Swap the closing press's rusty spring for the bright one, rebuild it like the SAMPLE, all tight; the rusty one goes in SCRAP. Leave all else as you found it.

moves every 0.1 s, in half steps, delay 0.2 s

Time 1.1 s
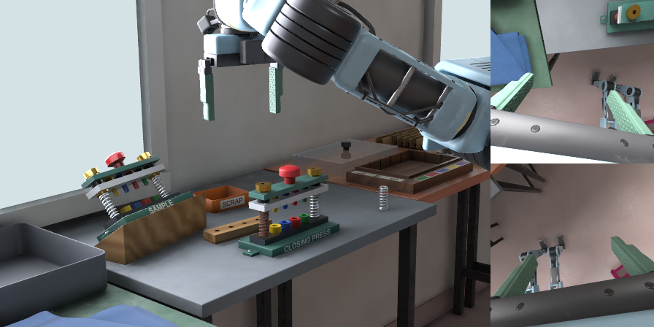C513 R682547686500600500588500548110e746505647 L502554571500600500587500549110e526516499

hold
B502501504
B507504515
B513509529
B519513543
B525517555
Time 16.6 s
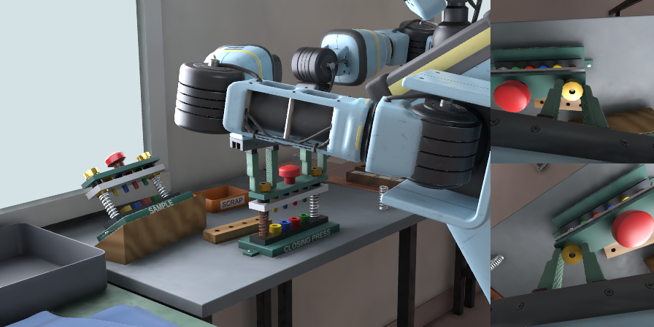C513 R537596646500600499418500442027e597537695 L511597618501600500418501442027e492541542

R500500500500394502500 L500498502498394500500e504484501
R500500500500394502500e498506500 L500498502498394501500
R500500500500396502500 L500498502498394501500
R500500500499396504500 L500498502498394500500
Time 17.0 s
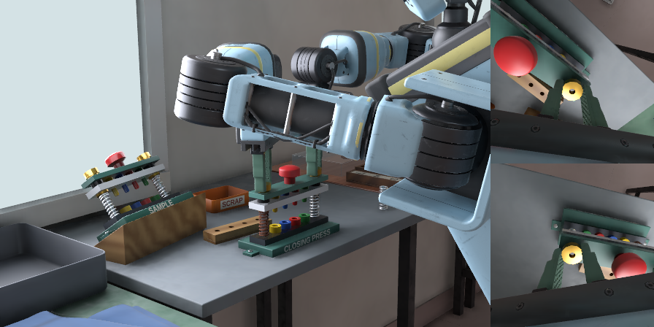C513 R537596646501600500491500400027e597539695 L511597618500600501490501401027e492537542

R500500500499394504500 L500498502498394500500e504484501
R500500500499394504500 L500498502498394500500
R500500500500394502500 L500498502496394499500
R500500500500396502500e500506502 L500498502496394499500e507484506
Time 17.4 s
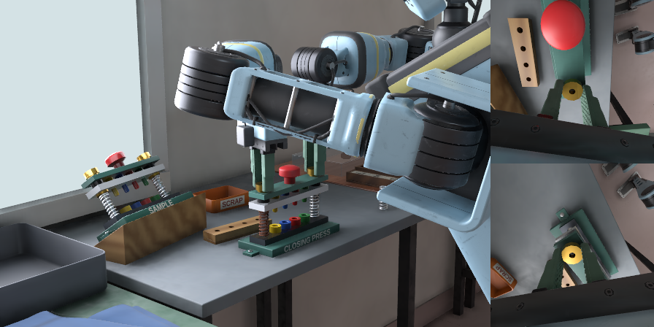C513 R537596646500600500556500417027e597541695 L511597617500600501555501417027e493535542

R500500500501396502500 L500498502498394500500
R500500500501394504500 L500498502499392498500e506482501
R500500500499394504500 L500498502499394498500
R500500500500394502500 L500498502498394500500e507482504
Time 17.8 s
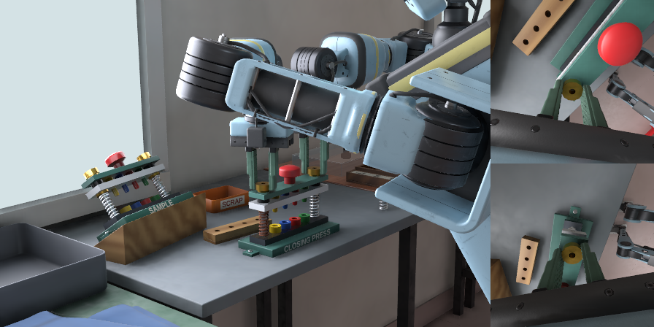C513 R537596646500600500600500491027e597543696 L511597617500600500600500490027e494531542

R500500500501394504500 L500498502498394500500
R500500500499396504500e503504503 L500498502498394500500e510476502
R500500500499396504500 L500498502498394500500
R500500500499394504500 L500498502498394500500
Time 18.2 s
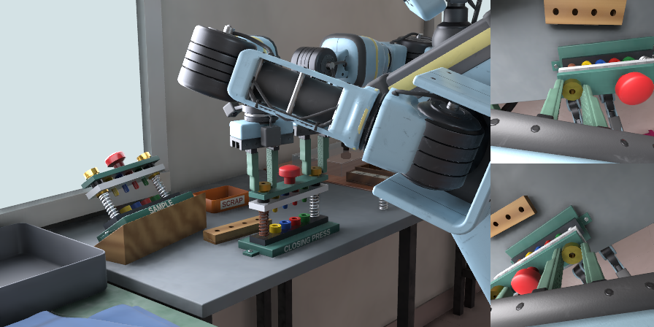C513 R537596646501600500577500564027e596545696 L511597617500600500577500563027e495527542

R500500500499394504500 L500498502498394500500e511476505
R500500500499394504500 L500498502498394500500
R500500500500402502500e500502500 L500498502498400500500
R500500500500438502500 L500498502498438500500
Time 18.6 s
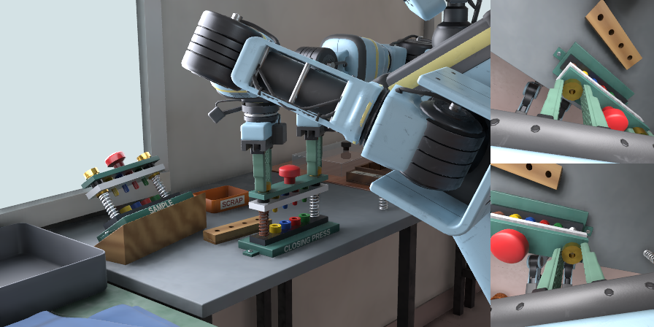C513 R537596646500600500519500598027e596546696 L511597617500600500519500598027e497524543

L500498502500478500500
hold
hold
R500500500498514500511 L500498502500514500511
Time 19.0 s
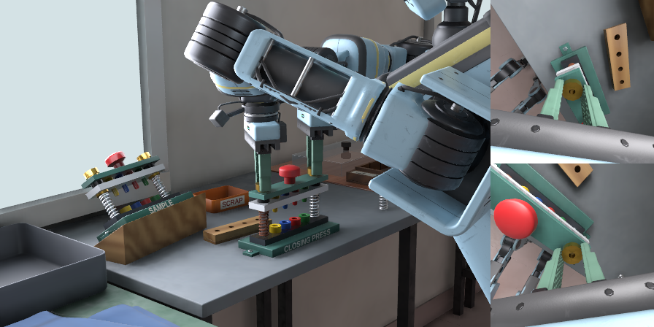C513 R537596646500600500482500598027e596547696 L511597617500600501482499598027e498521543

R500500500498534500500 L500498502500532500500
R500500500500566500500 L500500502500566500500e497510503
R500500500500594500500 L500500500500596500500
R500500500499608498500e502490500 L502500499502608500500e490520498
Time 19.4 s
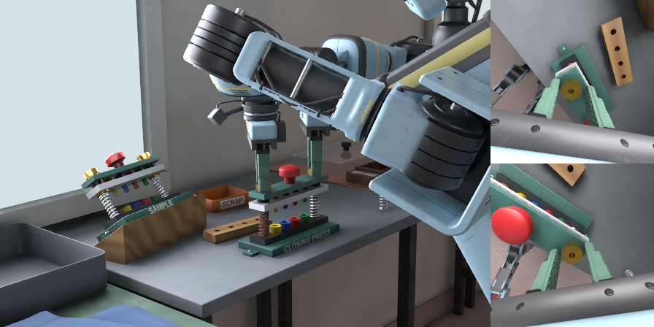C513 R537596646500600500508500600038e596546696 L511596618500600500508500600038e498523543

R500500500499612498500 L500500498502610500500
R500500500499612498500 L500500500502612500500e492522500
R500500500499610498500 L498500500502612500500
R500500502500610498500e502488499 L500500500502612500500e493518496
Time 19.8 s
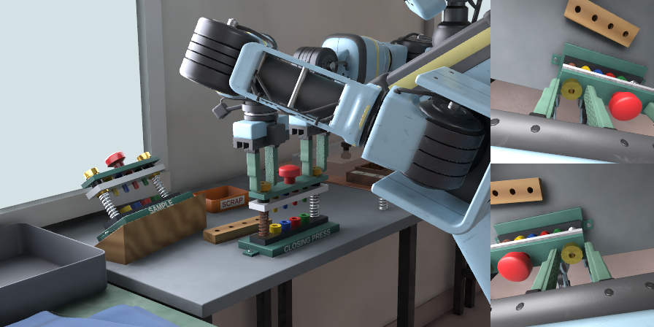C513 R537596646500600500578500562038e597545696 L511596618500600500579499562038e495527542

R500500500500612498500 L500500500502612500500
R500500498500612498500 L500502500502610500500e496514501
R500500500499612498500 L500502500502610500500
R500500500498612500500e502488499 L500500500502612500500
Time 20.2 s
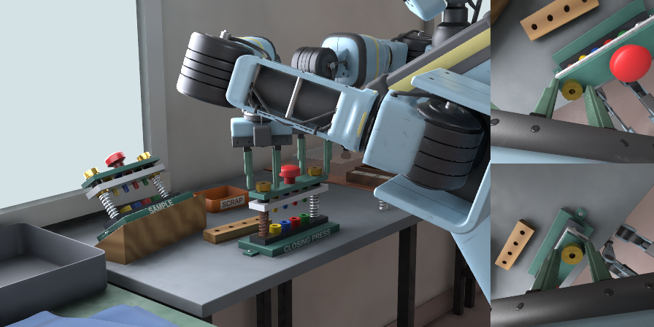C513 R537596646500600500599500484038e597543696 L511596618501600501599500484038e494531542

R500500500500612498500 L500500498502612500500
R500498500500610498500 L500500500502612500500e498512501
R500500500499610498500 L500500500502612500500
R500500500499612498500e502484499 L500498500501610502500e498512501
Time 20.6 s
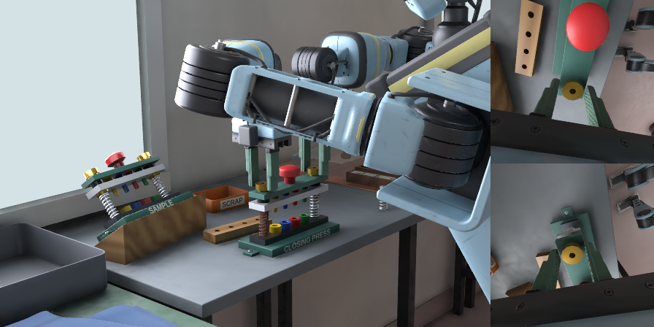C513 R537596646500600500554500416038e597541696 L511597618501600501554500416038e493535542

R500500500500612498500 L500500500502610500500
R498500500500612498500 L500502498502612500500e498512501
R500500500499612498500 L499502498502612500500
R500500500499612498500 L500500500502612500500e498510500
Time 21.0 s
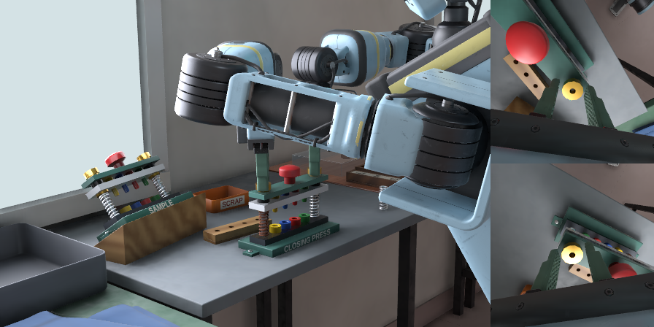C513 R537596646500600500474500403038e597538695 L511597617500600500474501403038e492538542

R500500500500610498500 L500500500500612500500
R500500500500610498500e501484496 L500500500502610500500e497508503
R500500500500604498500 L500500500502604500500
R500500500500566500500 L500498500502566500500
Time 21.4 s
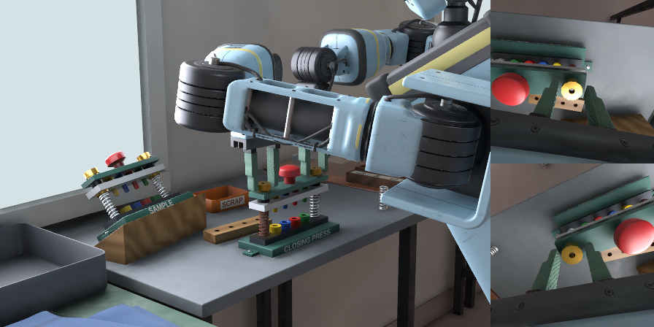C513 R537596646500600500411500454038e597536695 L511597617500600500411500454038e492541542

L500500500500524500500
hold
hold
R500500500500486500462 L500500500500484500462
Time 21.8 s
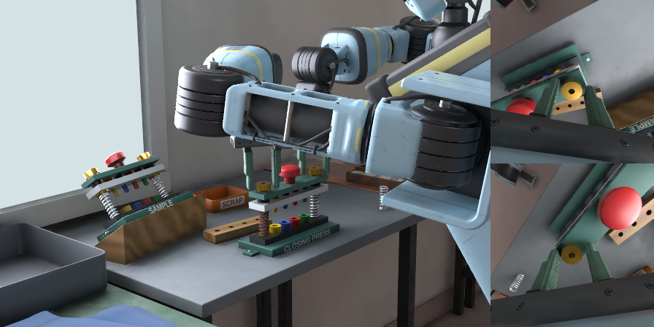C513 R537596646499600500402499482038e598535695 L511596617500600500402500482038e492542542

R500500500500468500500 L500500500500466500500e502490499
R500500500500434500500 L500500500500434500500
R500500500500404502500 L500500500498406500500
R500500500501392502500e500510502 L500500500498392500500e502488500
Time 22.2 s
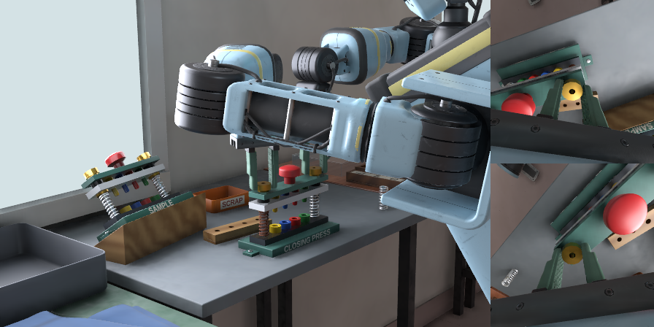C513 R537596646500600500410500457027e597536695 L511596617500600501410500457027e492540542

R500500500501390502500 L500500500498388500500
R500500500499388504500 L500500500498388500500
R500500500499388504500e501510502 L500500500498388500500e504484501
R500500500499388504500 L500500500498388500500
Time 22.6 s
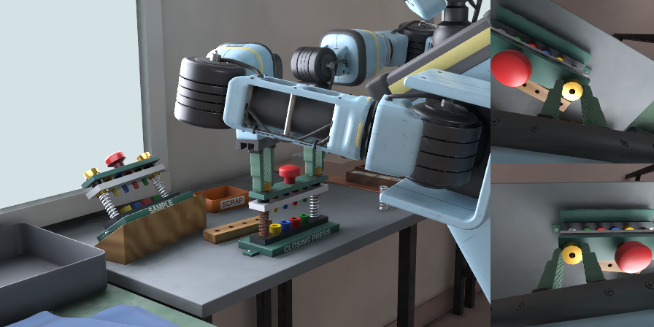C513 R537596646501600500470500404027e597539695 L511596618500600501470501405027e492539542

R500500500499388504500 L500500500498388500500
R500500500500388502500 L500498500496388499500e505484503
R500500500500390502500e503504503 L500498500496390499500
R500500500500390502500 L500498500496390499500
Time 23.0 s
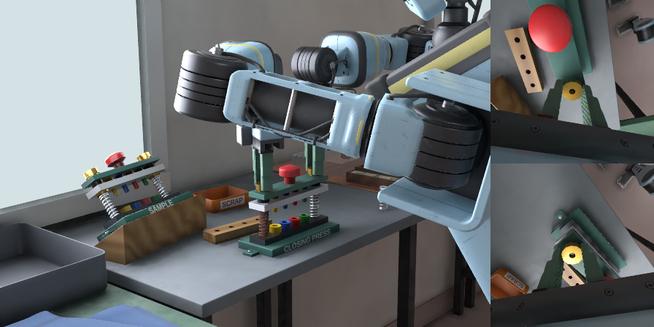C513 R537596646500600500542500409027e597540695 L511596618500600501542501409027e492536541

R500500500500388502500 L500498500496388499500
R500500500500388502500 L500498500496388499500e507480504
R500500500499388504500 L500498500496388499500
R500500500499388504500e503504503 L500498500499388498500
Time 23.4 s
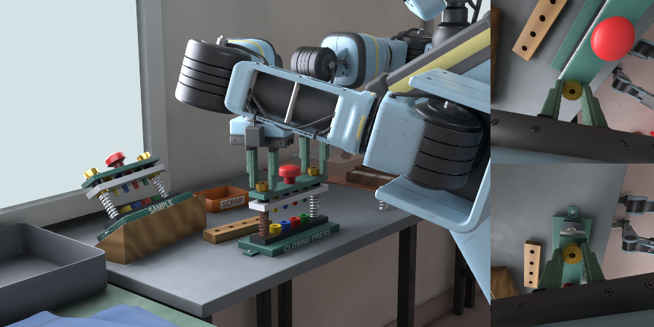C513 R537595646501600500598499480027e596543696 L511596618500600501598500480027e494532542

R500500500501388504500 L500498500499388498500
R500500500501388504500 L500498500499388498500e508476500
R500500500499390504500 L502498500499388498500
R500500500499390504500 L502498500498390500500
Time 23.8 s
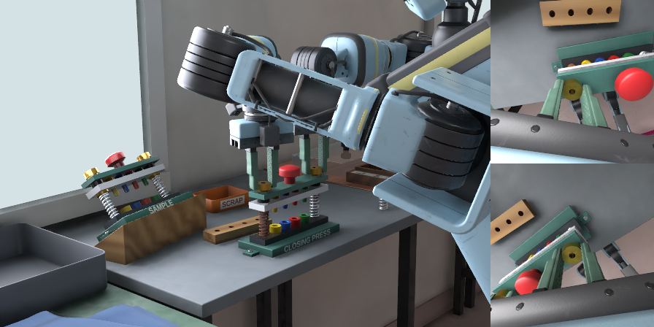C513 R537595646501600500581500559027e596544696 L511596617500600501581500559027e495527542

R500500500499388504500 L502498500498390500500e511478505
R500500500499388504500 L502498500499388498500
R500500500499396504500e503502503 L502498500499396498500e511478505
R500500500500434502500 L502498500498436500500
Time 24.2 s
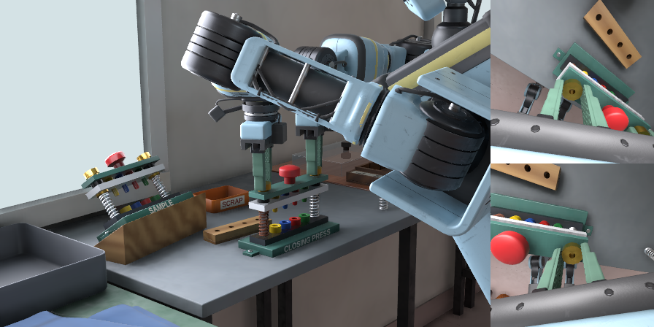C513 R537595646500600500511500599027e596547696 L511596617500600501511499599027e497523543

L502498500498476500500
hold
hold
R500500500498514501511 L502498500500516500511
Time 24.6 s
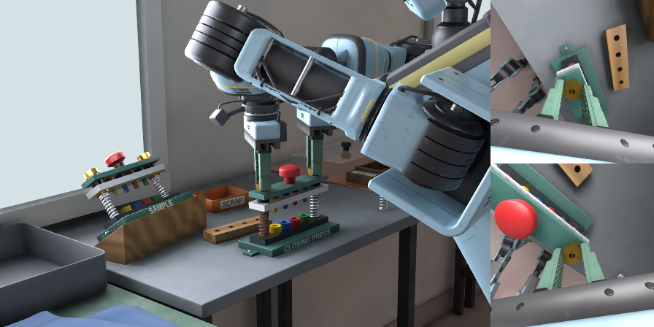C513 R537595646500600500482500598027e596546696 L511596617500600501481499598027e498521543

R500500500498534501500 L502498500500534500500
R500500500500566500500 L502498500500566500500e494514501
R500500500500594498500 L498502500500596500500
R500500500499608498500 L498502500500610500500e488526497
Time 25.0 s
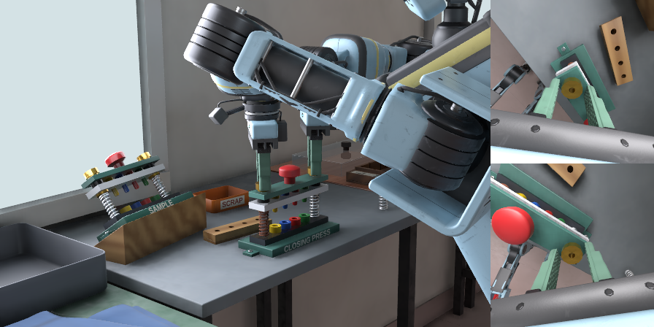C513 R537595646500600500508500600038e596546696 L511596618500600501508499600038e498522543

R500500500499610498500 L498502500502610500500e492518498
R500500500499612498500 L500500500502610500500
R500500500500612498500e502484500 L500500498502612500500
R500500500500612498500 L500500498500612500500e492520498
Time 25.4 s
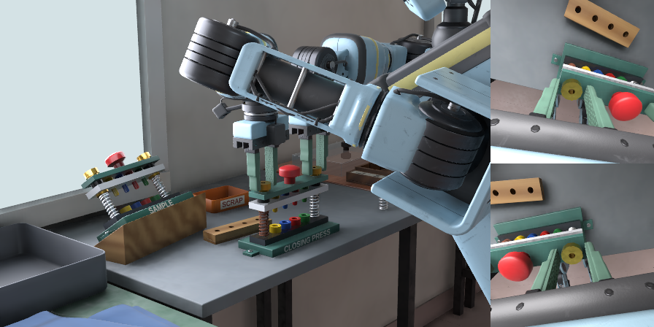C513 R537595646500600499578500562038e596545696 L511596618500600501578499562038e495527542

R500498500500610500500 L498500500502612500500
R500498500498612500500 L500500502502612500500e495518503
R500502500499612498500 L500502500502610500500
R500500500499610498500 L500498500502612500500e496514499
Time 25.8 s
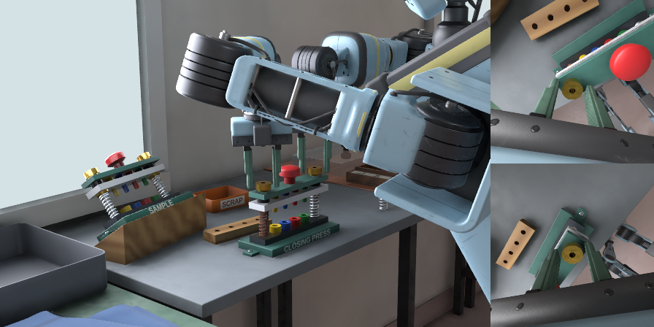C513 R537595646499600500600501494038e597542696 L511596617500600501600500494038e494531542

R500500500499610498500 L499500498502612500500
R500500500500612498500e500488498 L500500500502610500500e498510501
R500500500500612498500 L500502500502610500500
R500500498500610498500 L500500500502612500500e498512501
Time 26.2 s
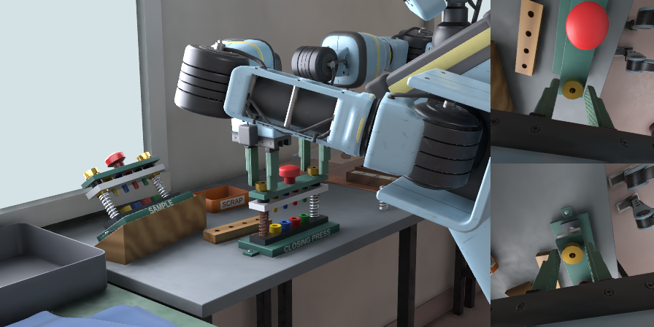C513 R537595646500600499563500422038e597542696 L511596617501600501563500422038e493535541

R500500500499612498500 L500502500502612500500
R500500500499612498500e502486499 L500500500502612500500e498510500
R500500500499612498500 L500500500502612500500
R500498500500610498500 L500498500502612500500
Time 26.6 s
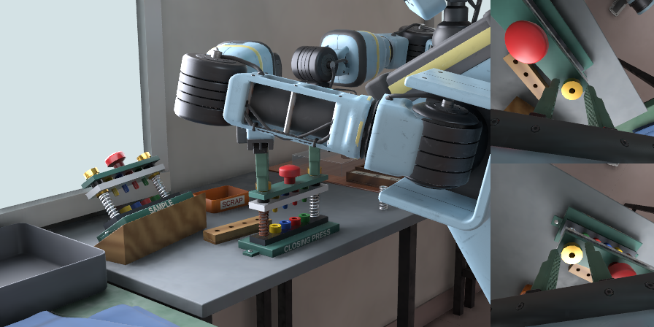C513 R537595646500600500484500401038e597539695 L511596617501600501484501401038e492538542

R500500500500610498500e501484496 L500500500502610500500e496510501
R500500500500612498500 L498502500502610500500
R500500500499604498500 L500500500502604500500e500506500
R500500500498566500500 L500500500500566500500
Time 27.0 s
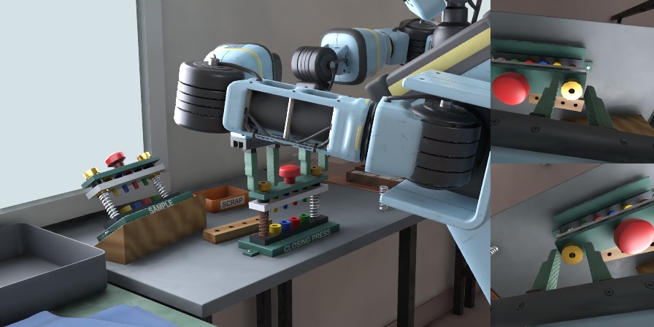C513 R537595646500600500411500454038e597535695 L511596617500600500411501454038e492541542

R500500500500524500500 L500500500500524500500
R500500500
hold
R500500500500498500462 L500500500500498500462
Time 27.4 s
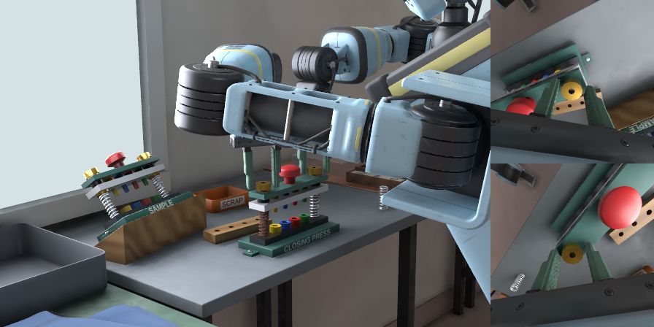C513 R537595646500600500402500482038e598535695 L511596617500600500402501482038e492541542

R500500500500486500500 L500500500500486500500
R500500500500468500500 L500500500500468500500
R500500500500434502500 L498500500500434502500
R500500500500404502500 L498500500498404501500e502486499
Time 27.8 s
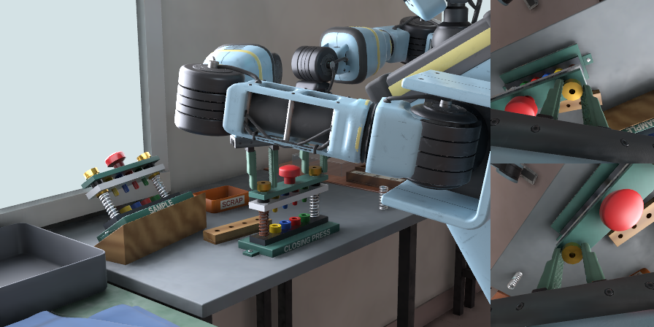C513 R537595646500600500404500471027e597535695 L511596617501600500404501471027e492541542

R500500500501392502500 L498500500498390500500
R500500500501390504500e501508502 L498500500498388500500
R500500500499388504500 L498500500498388500500
R500500500499388504500 L498500500498388500500e504482501
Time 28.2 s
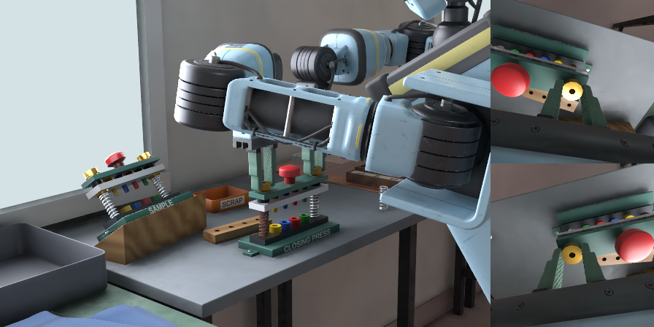C513 R537595646500600500451500413027e597538695 L511596618500600501451501413027e492539541

R500500500499390504500 L498498500496388499500
R500500500499388504500e503508503 L498498500496388499500
R500500500500388502500 L498498500496388499500
R500500500500388502500 L498498500496388499500e506480501
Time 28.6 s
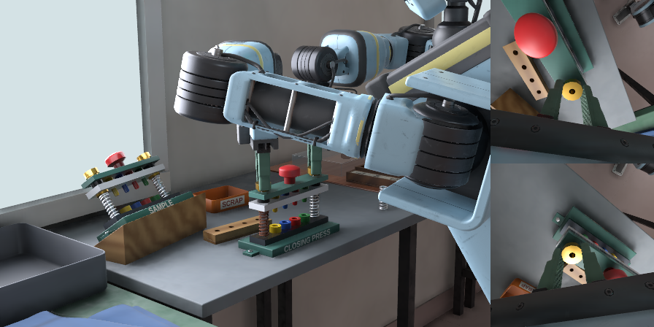C513 R537595646500600500521500402027e597540695 L511596618500600501521501402027e492537541

R500500500500388502500 L499498498496388499500
R500500500499388504500e501510502 L499498498496386499500
R500500500501388504500 L499498498496386499500
R500500500501390504500 L500498500496388499500e507484506
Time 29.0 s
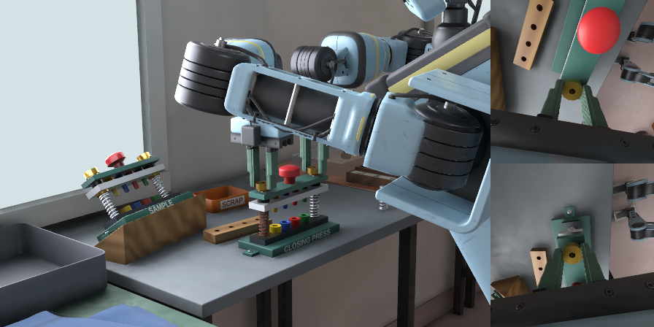C513 R537595646500600499592499460027e597542696 L511596618500600501591501460027e493533541

R500500500501388502500 L500498500496388499500
R500500500501388502500e500504500 L500498500498388500500e508478502
R500500500501388504500 L500498498498388500500
R500500500499388504500 L500498500499388498500e510476502
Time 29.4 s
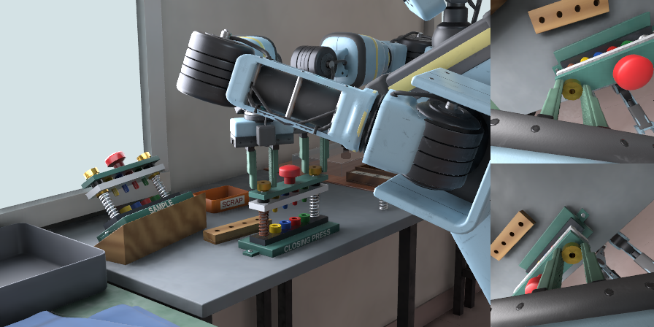C513 R537595646501600500591499541027e596544696 L511596617500600501591500541027e495529542

R500500500499388504500 L500498500499388498500
R500500500499390504500e503508503 L500498500498388500500
R500500500499390504500 L500498500498388500500
R500500500499396504500 L500498500498396500500e513476507
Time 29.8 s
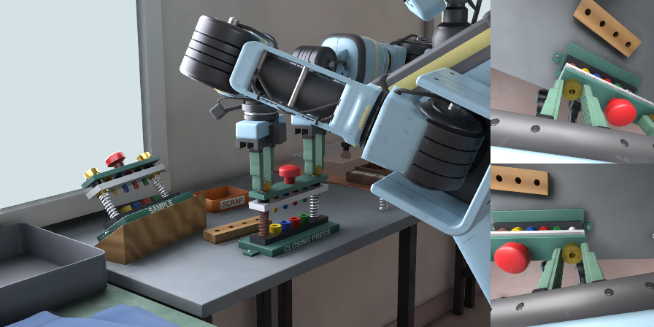C513 R537595646500600500531500595027e596546696 L511596617500600501531499595027e497524542

R500500500500434502500 L500498500498436500500
L500498500498476500500
hold
hold
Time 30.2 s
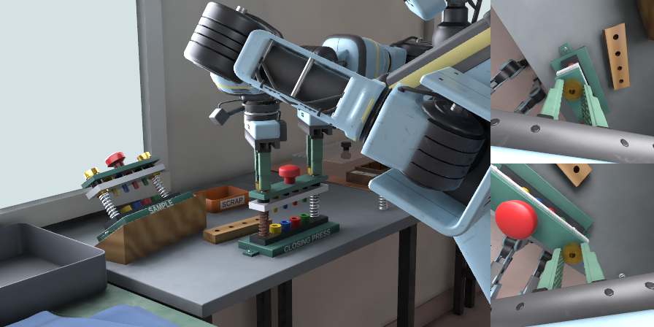C513 R537595646500600500482500598027e596547696 L511596617500600501482499598027e498521543

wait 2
R500500500500512500511 L500498500498514500511
R500500500498532500500 L500498500498534500500
R500500500498566500500e504492501 L500500500500566500500e494512499
R500500500500596500500 L502502500500596500500
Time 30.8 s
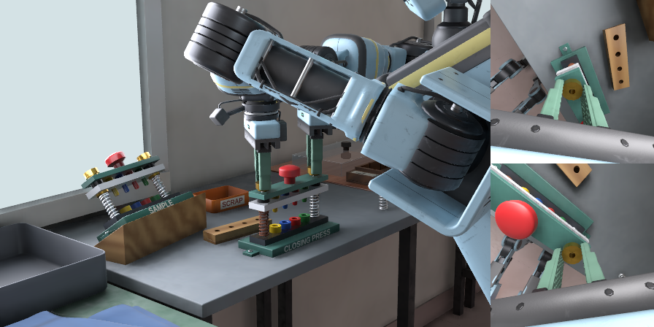C513 R537595646500600500489500599037e596547696 L511596617500600501489499599038e498522543

R500500500500608498500 L502502499500608500500e490522498
R500500500499610498500 L499500498502610500500
R500500500499612498500e502488500 L499500498502612500500e491520496
R500500500499612498500 L500500500502612500500
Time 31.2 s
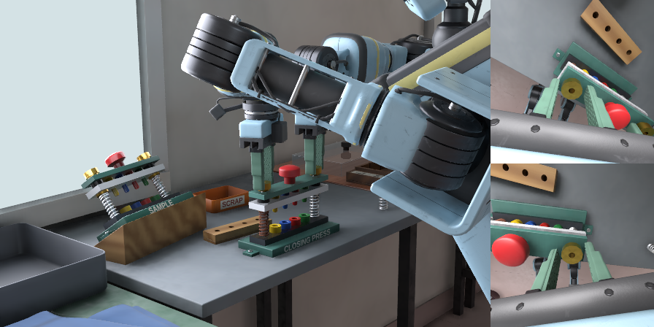C513 R537595646500600500546500589038e596546696 L511596618500600500546500589038e496525543

R500500500500612498500 L500500500500612500500e494516499
R500500500500612498500 L500502500500612500500
R500500500498610500500 L500500500502612500500e494520501
R500500500498610500500 L500500500502612500500
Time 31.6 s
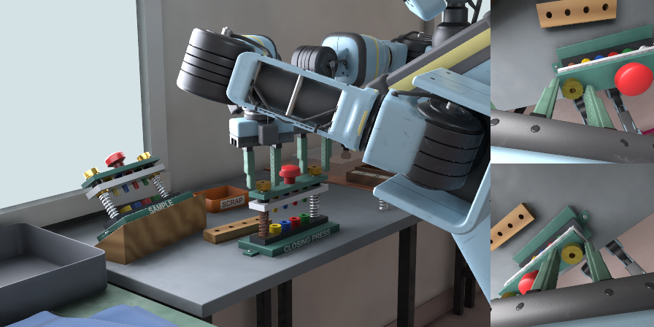C513 R537595646500600500597500525038e597544696 L511596617500600500597500525038e494530542

R500500500500612498500e500486498 L500500500502610500500e496516501
R500500500500612498500 L500502500502610500500
R500500500499612498500 L498500500500612500500e498512501
R500500500499612498500 L500500500500612500500
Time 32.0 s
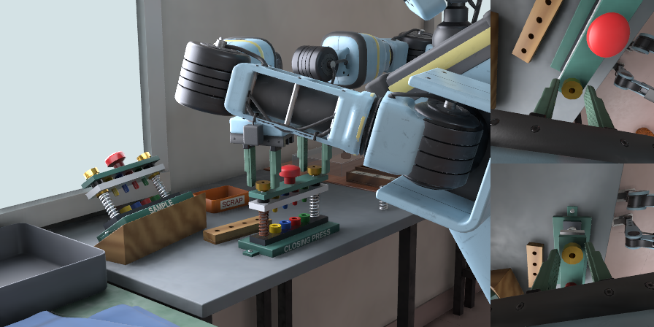C513 R537595646500600500584500445038e597542696 L511596617500600501584500445038e493534542

R500498500499612498500e500484498 L500500500502612500500e498512500
R500500500500610498500 L500500500502612500500
R500500498500610498500 L500500500502610500500e498508500
R500500498499612498500 L500502500502612500500
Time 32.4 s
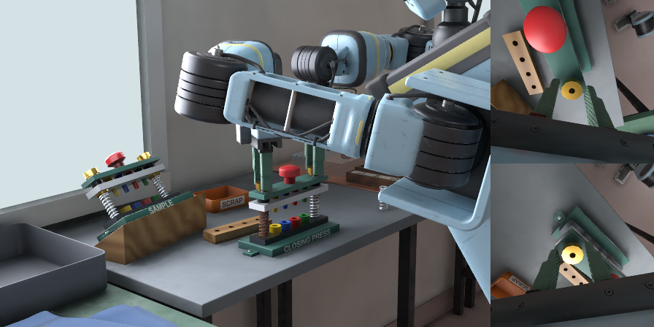C513 R537595646500600500505500400038e597539695 L511596617500600500505500400038e492538542

R500500500499612498500 L500500500502612500500e498510500
R500502502500610498500 L500500500500610500500
R500500500500610498500e501482496 L500500500502610500500e500510498
R500498500500604500500 L500500500502604499500
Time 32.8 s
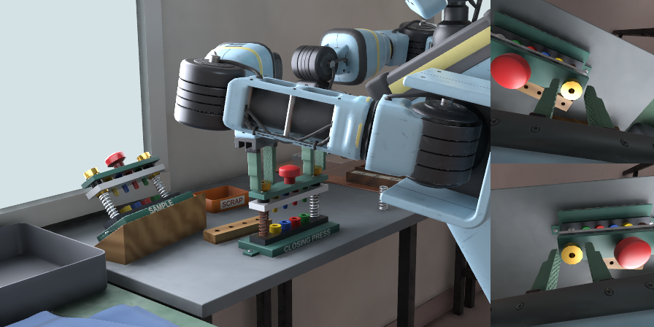C513 R537595646500600499429500429038e597537695 L511596617500600500429500429038e492540542

R500498500500566500500 L500500500500566500500
R500500500498524500500 L500500500500524500500
hold
hold
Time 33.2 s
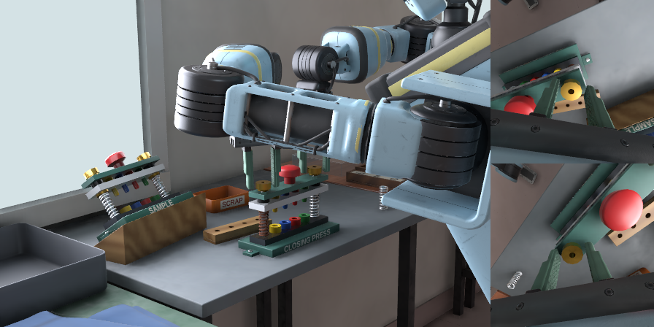C513 R537595646499600500402499480038e598535695 L511596617500600500402500480038e492542542

R500500500500486500462 L500500500500486500462
R500500500502466500500 L500500500500466500500
R500500500502434500500 L500500500498434500500e500490500
R500500500501404502500 L498500500498404500500
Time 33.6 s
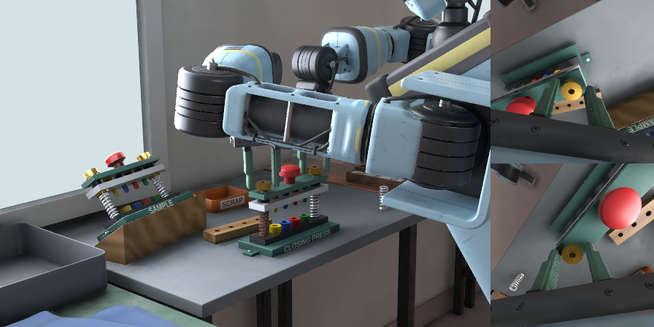C513 R537595646500600499403499475030e598535695 L511596617500600500403501475029e491542542

R500500500500392502500 L498500500498390500500e504482501
R500500500500390502500e500512502 L498500500498388501500
R500500500500388502500 L498500500498388501500
R500500500501388504500 L498500500498388500500
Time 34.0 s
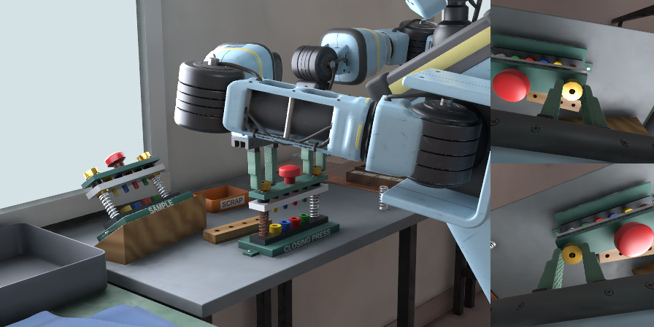C513 R537595646500600500434500425027e597537695 L511596617501600501434501425027e492540542

R500500500499388504500e501510502 L498500500498388500500
R500500500500388502500 L498500500496388499500
R500500500500390502500 L498500500496388499500e505482503
R500500500500390502500 L499500498496388499500
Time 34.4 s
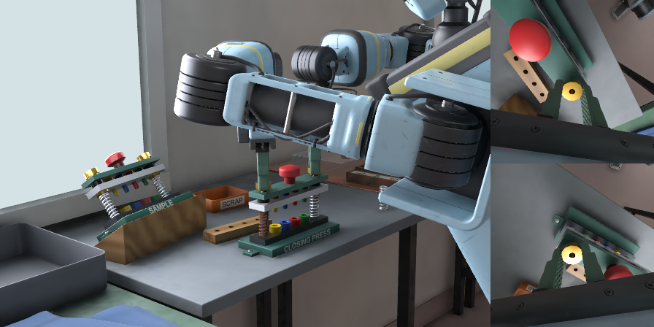C513 R537595646500600500522500402027e597540695 L511596618500600501522501402027e492537541

R500500500499388504500 L499500498496388499500
R500500500499388504500e501506502 L499500498496388499500e507478504
R500500500501388502500 L499498498496388499500
R500500500501388502500 L499498498496388499500
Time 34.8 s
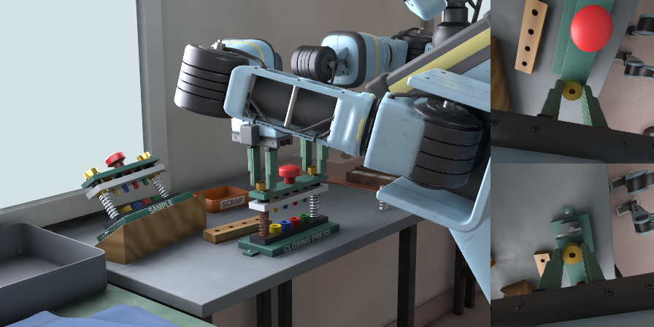C513 R537595646500600500587500451027e597542696 L511596618500600502587501451027e493533541

R500500500501388502500 L499498498497388497500e507480504
R500498500501388504500 L500498498497388497500
R500498500501388504500e503506503 L500498498497388497500
R500500500499388504500 L500498498497388497500
